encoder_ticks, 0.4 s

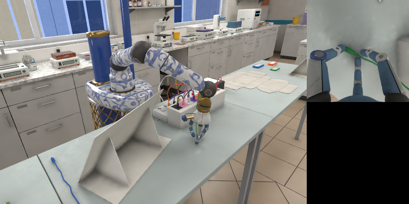R joints 17 68 46 77 -51 65 -90, 581 77 21, -12 -6 -99, -62 78 3, 33, tips 0 -43 147, 13 8 147, -13 8 147. Torso joints 582. Base. Camera 1071 -592 593, -70 58 -42, 65 76 -4
2239,2822,2576,2922,1473,2790,1026,33,0,-43,147,13,8,147,-13,8,147,582,0,0,2048

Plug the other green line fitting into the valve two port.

2238,2826,2573,2920,1472,2787,1026,32,0,-42,147,14,8,147,-13,7,147,582,0,0,2048
